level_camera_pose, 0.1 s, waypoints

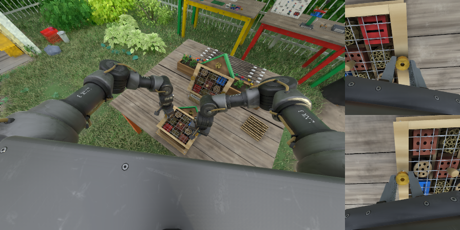R 155 710 252, 0 100 0, -90 0 44, 27. L -39 729 400, 0 100 -1, -58 0 81, 29. Base. Camera 847, 0 88 48, 100 0 0
R539677313500600500410500544027 L490682350500600499442500581029 B500500500

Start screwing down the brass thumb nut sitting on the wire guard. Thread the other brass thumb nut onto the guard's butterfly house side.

R539678313500600500410500544017 L490682350500600500442500582017
